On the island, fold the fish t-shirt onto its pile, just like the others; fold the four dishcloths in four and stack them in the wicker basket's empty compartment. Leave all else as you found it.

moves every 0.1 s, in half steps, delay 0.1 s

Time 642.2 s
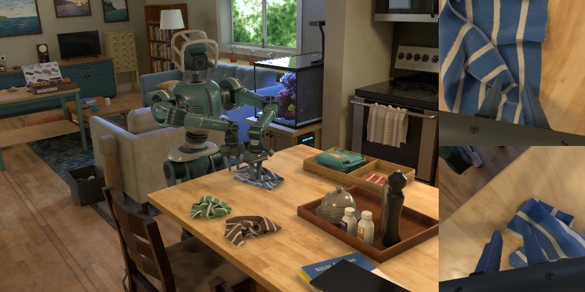C519 R506708745503600497598498521030e445626708 L532706717497600502420499441030e557639785

R500514500 L500512500
R500512500 L500512500
R500508500
hold
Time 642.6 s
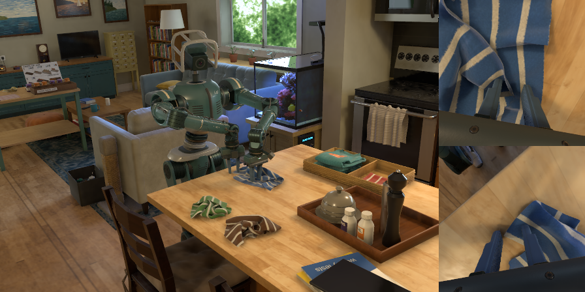C519 R506711745503600497598498521029e446627708 L533708717498600502420500440030e556640785

hold
R500506500500502500471 L500502500500500500470
L502500500
R500506500 L504500501
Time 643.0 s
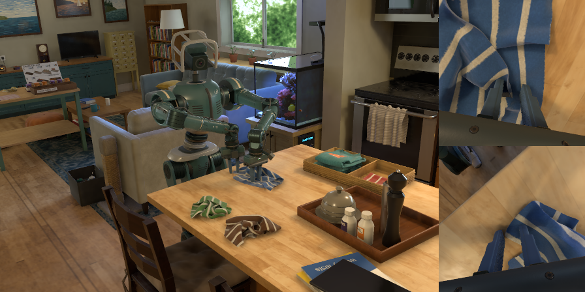C519 R506711745504600497598497520015e446627708 L533708717498600502420500441017e556640785

R502506500 L505500503
R502506500 L505500503
R502506500 L504500501
R502506500 L504500501
